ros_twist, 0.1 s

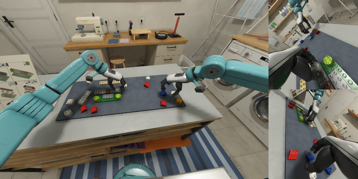R 478 -246 938, 0 0 -100, 72 69 0, 46, tips 15 16 124, 24 77 125, 7 78 125. L 563 48 915, 0 -1 -100, -2 100 -1, 29, tips 15 -25 124, 24 -69 125, 6 -68 125. Base. Head -7 47. Camera 165 -9 1317, 68 -8 -73, -12 -99 0

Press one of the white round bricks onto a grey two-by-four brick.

right_twist: {linear: {x: 0.056, y: -0.122, z: -0.031}, angular: {x: -0.03, y: 0.01, z: -0.54}}
right_gripper: {position: 0.046}
right_thumb: {thumb_x: 0.000, thumb_y: 0.000, thumb_z: 0.000}
right_index: {index_x: 0.000, index_y: 0.000, index_z: 0.000}
right_middle: {middle_x: 0.000, middle_y: 0.000, middle_z: 0.000}
left_twist: {linear: {x: -0.011, y: 0.046, z: 0.109}, angular: {x: 0.01, y: 0.00, z: 0.04}}
left_gripper: {position: 0.039}
left_thumb: {thumb_x: 0.000, thumb_y: 0.028, thumb_z: 0.000}
left_index: {index_x: 0.000, index_y: -0.032, index_z: 0.000}
left_middle: {middle_x: 0.000, middle_y: -0.032, middle_z: 0.001}
cmd_vel: {linear: {x: 0.000, y: 0.000}, angular: {z: 0.00}}
head: {pan: 0.00, tilt: 0.00}
